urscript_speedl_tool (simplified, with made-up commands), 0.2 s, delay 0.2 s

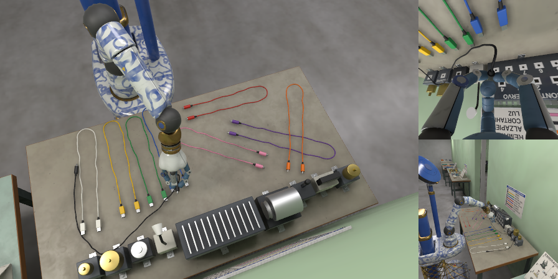R -90 972 251, 4 83 -55, 90 -28 -35, 14, tips 0 -8 146, 10 13 142, 18 -10 95. Base. Camera 1086, 2 92 40, 100 -2 0

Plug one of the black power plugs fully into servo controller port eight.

speedl(in_tool([0.006, 0.098, 0.034, -0.24, 0.13, -0.47]), a=5)
rq_move(255)
set_thumb([0.000, 0.000, 0.000])
set_index([0.000, 0.000, 0.000])
set_middle([0.000, 0.000, 0.000])
set_base([0.000, 0.000, 0.00])
